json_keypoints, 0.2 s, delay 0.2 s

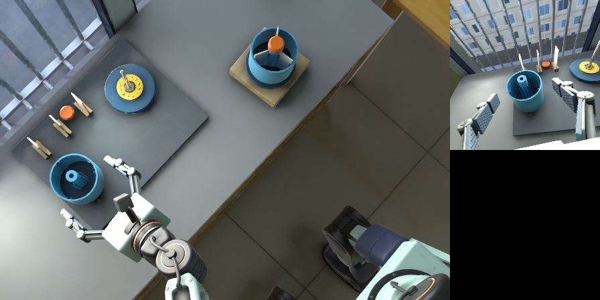R 599 203 896, 82 5 -58, 6 -100 1, 114. Base. Camera 339 153 2144, 9 -14 -99, -75 -66 2
{"arm": {"points": [500.5, 197.7, 964.9, 594.5, 269.9, 895.4, 602.6, 136.5, 896.3]}, "base": [0.0, 0.0, 0.000]}

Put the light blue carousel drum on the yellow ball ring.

{"arm": {"points": [507.1, 198.3, 957.4, 600.8, 270.8, 888.0, 609.3, 137.5, 888.6]}}
